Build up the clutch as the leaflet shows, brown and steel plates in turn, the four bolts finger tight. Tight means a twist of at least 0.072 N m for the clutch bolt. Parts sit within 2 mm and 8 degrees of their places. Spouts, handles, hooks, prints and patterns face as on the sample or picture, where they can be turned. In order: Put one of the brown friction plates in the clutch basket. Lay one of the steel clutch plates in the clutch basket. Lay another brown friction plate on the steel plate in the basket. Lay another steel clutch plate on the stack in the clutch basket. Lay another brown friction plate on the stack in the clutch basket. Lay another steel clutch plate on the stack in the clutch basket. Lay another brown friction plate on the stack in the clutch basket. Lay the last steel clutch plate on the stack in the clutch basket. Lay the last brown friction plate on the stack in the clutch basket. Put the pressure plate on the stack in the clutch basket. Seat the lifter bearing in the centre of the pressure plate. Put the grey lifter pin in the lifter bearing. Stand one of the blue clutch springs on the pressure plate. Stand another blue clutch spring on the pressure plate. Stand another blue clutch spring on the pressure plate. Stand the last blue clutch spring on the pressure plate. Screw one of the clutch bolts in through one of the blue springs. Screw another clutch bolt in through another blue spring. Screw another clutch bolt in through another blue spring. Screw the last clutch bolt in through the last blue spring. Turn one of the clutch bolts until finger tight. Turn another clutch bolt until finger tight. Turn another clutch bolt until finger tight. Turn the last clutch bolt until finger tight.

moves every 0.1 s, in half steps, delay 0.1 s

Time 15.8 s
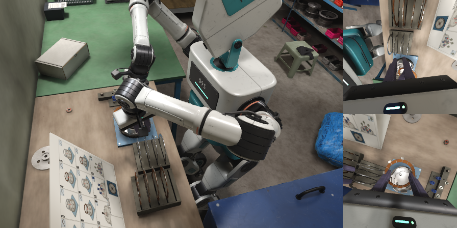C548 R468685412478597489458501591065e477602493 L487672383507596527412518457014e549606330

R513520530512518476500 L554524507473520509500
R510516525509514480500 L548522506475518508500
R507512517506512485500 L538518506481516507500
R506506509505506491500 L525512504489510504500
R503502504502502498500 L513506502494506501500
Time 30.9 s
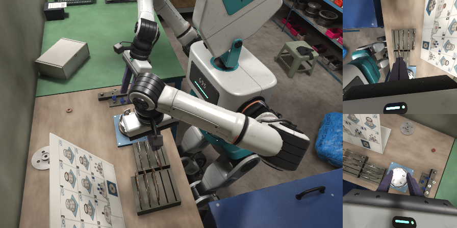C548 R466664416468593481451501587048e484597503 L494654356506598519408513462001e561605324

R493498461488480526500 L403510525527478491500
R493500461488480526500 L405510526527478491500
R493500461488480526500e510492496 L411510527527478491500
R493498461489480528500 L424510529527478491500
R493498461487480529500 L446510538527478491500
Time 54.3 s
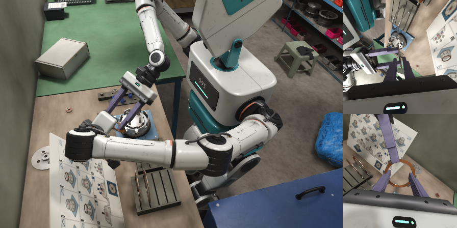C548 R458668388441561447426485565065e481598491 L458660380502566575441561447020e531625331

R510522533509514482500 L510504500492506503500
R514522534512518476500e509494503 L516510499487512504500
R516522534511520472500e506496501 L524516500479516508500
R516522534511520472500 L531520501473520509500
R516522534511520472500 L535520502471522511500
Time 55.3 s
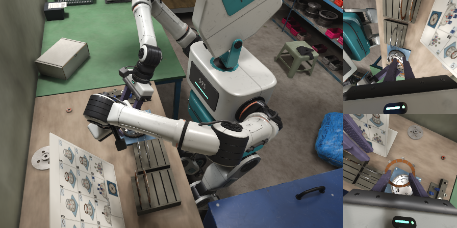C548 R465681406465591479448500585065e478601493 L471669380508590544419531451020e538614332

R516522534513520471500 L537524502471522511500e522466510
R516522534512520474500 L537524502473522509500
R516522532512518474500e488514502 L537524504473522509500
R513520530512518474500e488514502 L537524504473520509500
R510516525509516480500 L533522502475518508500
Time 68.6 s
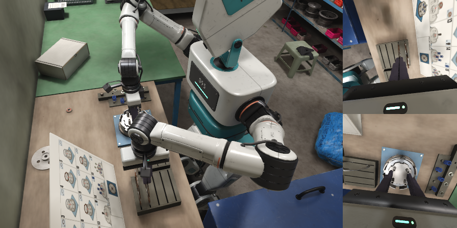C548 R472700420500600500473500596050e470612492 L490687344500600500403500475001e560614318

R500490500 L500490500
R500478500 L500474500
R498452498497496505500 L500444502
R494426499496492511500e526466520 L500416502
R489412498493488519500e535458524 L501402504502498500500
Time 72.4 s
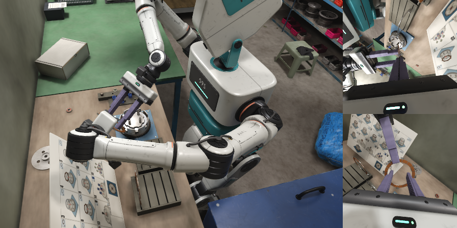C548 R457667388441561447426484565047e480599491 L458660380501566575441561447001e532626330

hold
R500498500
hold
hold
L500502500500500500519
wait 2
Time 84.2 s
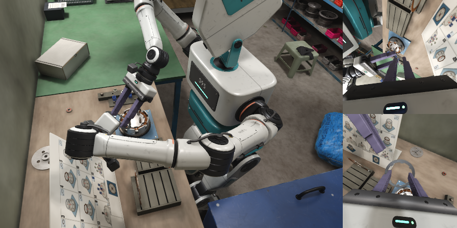C548 R461675398450577460442504581060e480600494 L461662375504574568434553447020e532624330

R516526536517516471500 L529520454471522509500
R518524535515516471500 L529520456471522509500
R518524535515516471500 L529520456471522511500
R517524538517516471500 L529520456471522511500e529476491
R517524538517514471500 L529522456471522509494e531476491
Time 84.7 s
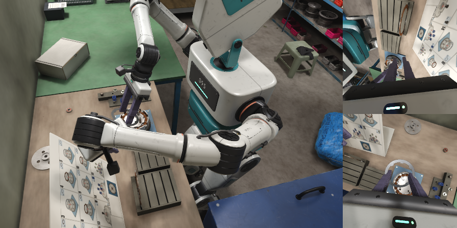C548 R466682408469593479457505590060e477603494 L469668362508590544419531451020e538619329

R516524536515514471500 L531522456473522509500e534480486
R516524536515516471500 L531522456473522509500
R513520530514514475500 L533524458471522509500
R510514525511510482500 L531524458473520511500
R509510515506506489500 L528520463477518508500
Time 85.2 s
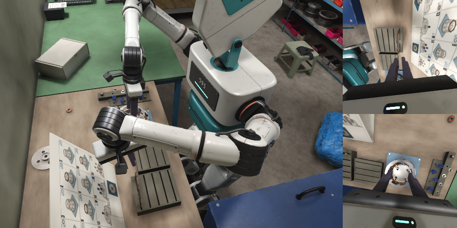C548 R470688418494600497471502596060e472608494 L477674350505598516407511464014e548613325

R503504508503504493500 L523516470479516506500
R501502504 L515512481487512504500
L508506488492506503500
L503502495
hold
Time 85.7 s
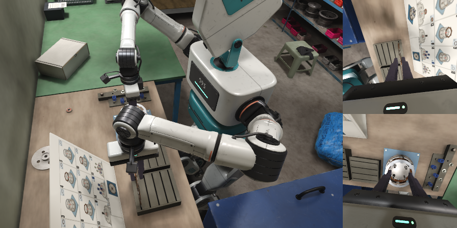C548 R471690420500600500474500597060e471610494 L483678343500600500403500475014e555612321

hold
R500504500 L500506500
R500512500 L500514500
R502526500500498500500e499504494 L502526500
R502536500 L502534500e498506498
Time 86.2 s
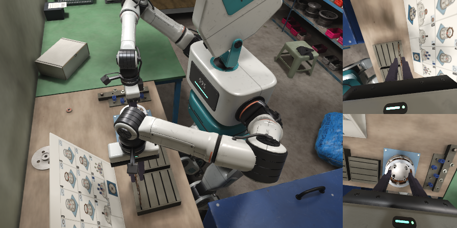C548 R472692420500600500474500596060e471610494 L483680343500600500403500475014e555613321

R500534500 L500532500
R500530500 L498524500
R500520500 L500514500
R500508500 L500506500
R500502500
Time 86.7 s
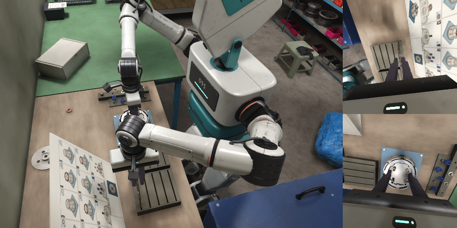C548 R472699420500600500473500596060e469613493 L483687343500600500403500475014e555614320

L500500500
hold
R500500500500500500490 L500500500500500500486
R500500500500500500490
R500500500500500500490
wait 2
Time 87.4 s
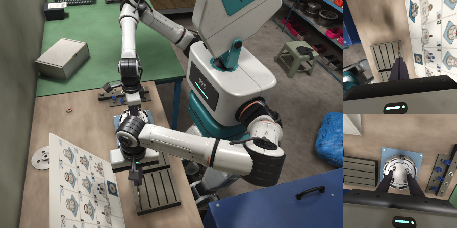C548 R472700420500600500473500596050e469613492 L483687343500600500403500475001e555615320

hold
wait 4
R500490500 L500488500
R498476500 L502474500
R496450499497496505500 L502444500
R493428497496492511500e523468518 L500418500
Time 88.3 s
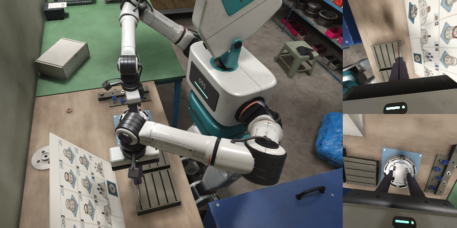C548 R471696420500600500473500596050e470612493 L483683342500600500403500475001e555614320

R491414497493486519500e530460523 L499402504502498498500
R487408496490482524497e531462529 L497400507504496497500
R483410495488482526500e532468531 L489414520511492496500
R483416493489482528500e529474529 L483434531519486493500
R487434484489480528500e526478520 L472464537525480490500
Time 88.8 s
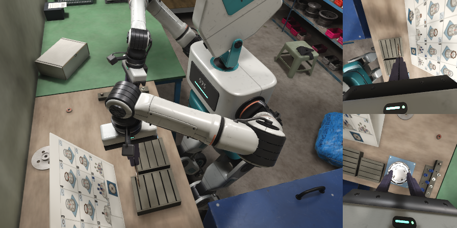C548 R468671419480597489459502591050e477603500 L482658346502600507405504470001e553607327

R489452473489480528500 L462488541527478489500
R490474467489482528500 L458502540527478489500
R492490463488482526500 L456506538527478491500
R491498461488480526500 L454508540527478491500
R493500461489480528500 L456510540527478491500
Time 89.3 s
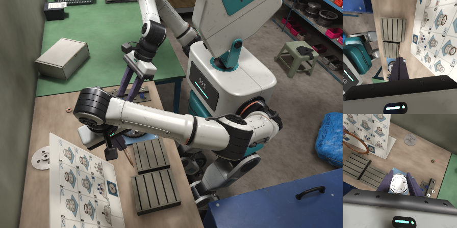C548 R465662410458587473442498582047e482599503 L471655357508594533414523455001e539611333

R493500461488482526500 L460510539527478491500
R493500461486482527500 L464508541529478491500
R493500461486480527500e505494493 L471508544529478491500
R495500460488480526500e504494489 L478510546527480491500
R498498464492484522500 L486510547527480491500
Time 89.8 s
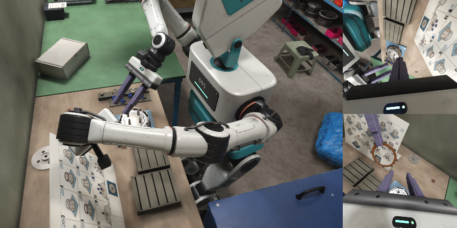C548 R463662399444569455430489570047e483597501 L461658369507581558428544447001e529620336

R500500467493488515500 L488510547527478491500e511518472
R500500478495494509500 L489508541523482492500e512512478
R500500488499498504500 L491506530517486493500
L495504517511492496500
hold
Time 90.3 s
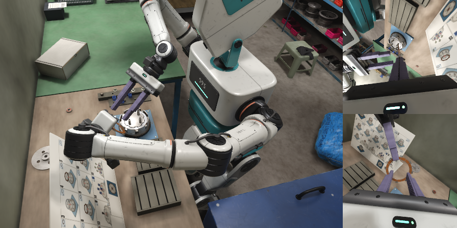C548 R463662393441561447426484565047e483597497 L458660379502567574441560447001e531625331

hold
hold
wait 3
R497504496
R492508491 L500500500500498500500
R483516485
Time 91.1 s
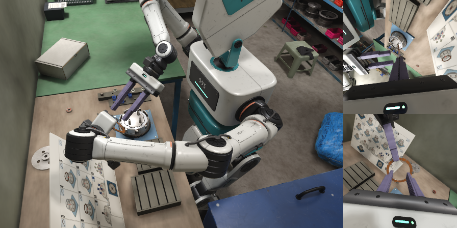C548 R463662393441561447426484566047e482597496 L458660380502566575441561448001e531626330

R478522477 L500500500
R480522479
R483516485
R490508492
R497502496500498502520
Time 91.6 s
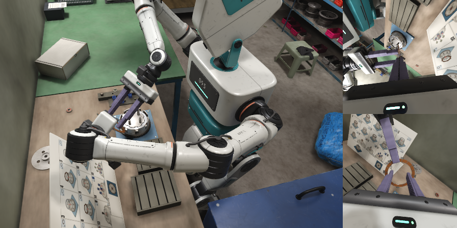C548 R458667388441561448426484566047e479600491 L458660380501566575441561447001e532626330

hold
R502500500500500500500
R500500500
hold
hold
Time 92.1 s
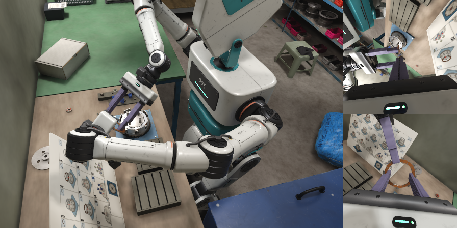C548 R458668387441561447426484565065e479600491 L458660380501566575441561447001e532626330

hold
hold
L500500500500500500519
hold
hold
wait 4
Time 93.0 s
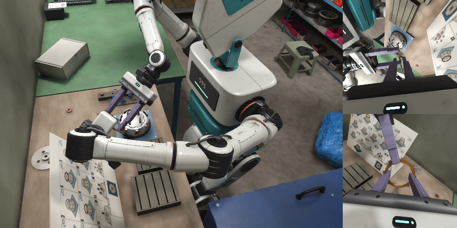C548 R457668387441561447426484565065e479600491 L458660380501566575441561447020e532626330

hold
R501502504
R502508510
R503514520501504496500
R505522528504508489500 L504500497498502500500
R509524531509514480500 L516500487492508503500
R514524534512518476500 L528502475485512507500
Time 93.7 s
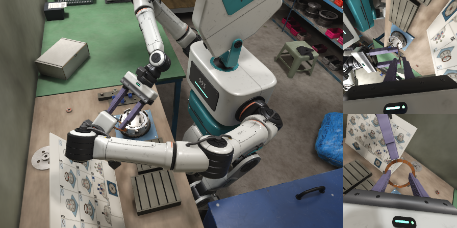C548 R458671391442564450427486567065e478601492 L458660379501566575441561447020e532626330

R516520534512518474500 L542504462479516508500
R516522534511520472500 L551504457473520509500
R516524534511520472500e500502498 L555504454471522509500
R516522534511520472500e500502498 L555504454471522509500
R516520534513520471500 L555504454473522509500
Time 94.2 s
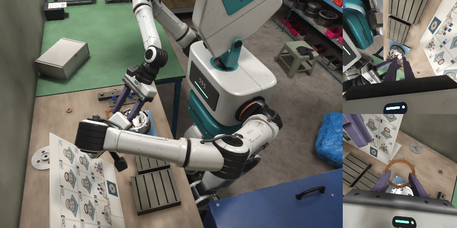C548 R462677401453582468438496579065e478601493 L470661369506581559428544447020e540620326

R516522534513520471500 L557506456473522509500e548472486
R516524534511520472500 L557508456471522509500
R516522534511522472500 L557506456471522511500
R514520534511522472500 L557508456471522509500
R516522532513520471500 L559508455471522509500
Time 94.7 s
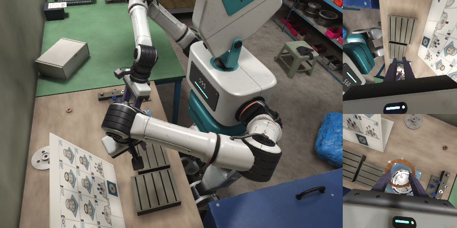C548 R467683410473595485455501589065e475604493 L486663357507594533414522454020e554613321

R516522532512518474500 L560508457473522509500
R515520530510518474500 L558508458473522509500e558494484
R510516525508516478500 L552508461475520506500e555496489
R507512519508510486500 L545508466479518506500
R504506510505506493500 L529506479487510504500
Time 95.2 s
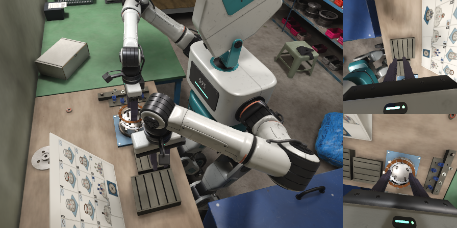C548 R471689419497600498471501596065e471610494 L502665345502600507405504470020e570611316

R501502504 L512502490494504501500
L504500497
hold
hold
R502504500500498500500
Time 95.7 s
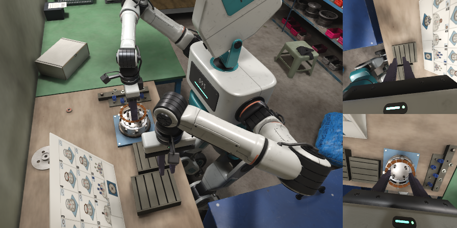C548 R471690420500600500474500597065e471611494 L506666342500600500403500475020e575612315

R502512500
R502526500500498500500e497504494
R500536498500498500500e495506493
R500536498
R500530500
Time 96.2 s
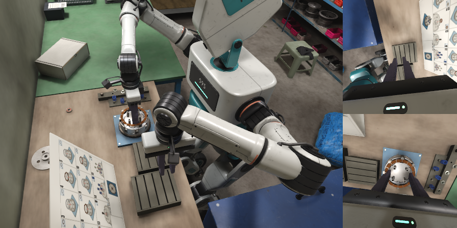C548 R472696420500600500472500596065e470612493 L506666342500600500403500475020e574612315

R500518500
R500508500
hold
hold
R500500500500500500490
hold
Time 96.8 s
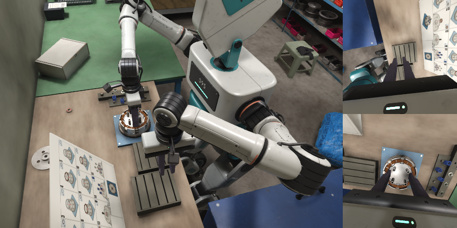C548 R472700420500600500472500596065e469614493 L506666342500600500403500475020e574612315

hold
hold
hold
hold
R500490500
R500476500
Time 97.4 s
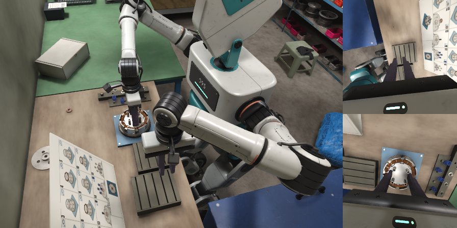C548 R472699420500600500472500596055e469614493 L506666342500600500403500475020e574612315

R500460500
R496450503500500500496
R482462515500506500500
R464482528500512500500e505496530
R445496546500518500500e504504544
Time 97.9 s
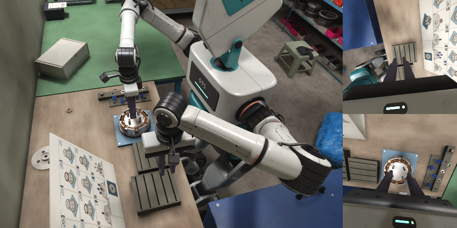C548 R469689422500600500475500597051e470611496 L506666342500600500403500475020e574612315

R429500561500522500500e501514555
R420500567500524500500e499520555
R418500569500526500500e501520551
R420500568502526500500e504518544
R420500567502526502500e502518536
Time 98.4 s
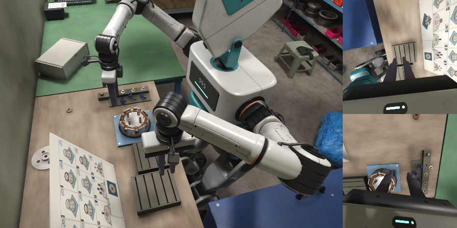C548 R449689439501600499498501600051e471615510 L506666342500600500403500475020e574612315

R418500567500526502500e504516534
R420502568500526500500
R420500567500524500500
R418500567502524502500
R418500567502526502500e491526508
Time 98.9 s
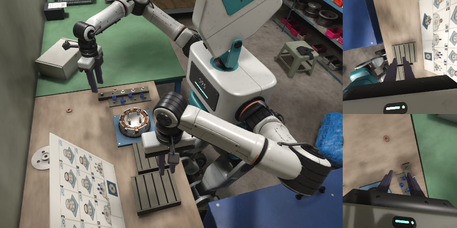C548 R426689458501600499522501598051e471620518 L506666342500600500403500475020e574612315

R420500567502526502500
R420500567500526502500
R420500567500524502500
R420500567502524502500
R422500564502524502500
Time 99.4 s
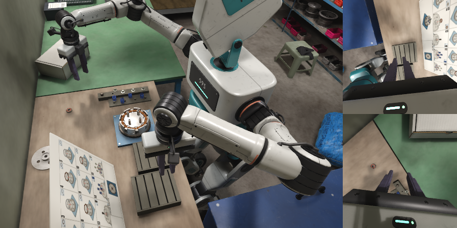C548 R404689477501600499545500589051e468626518 L506666342500600500403500475020e574612315

R432502554500522502500
R448504541500516502500
R469506522502508502500
R487506506
R496504499500500502500
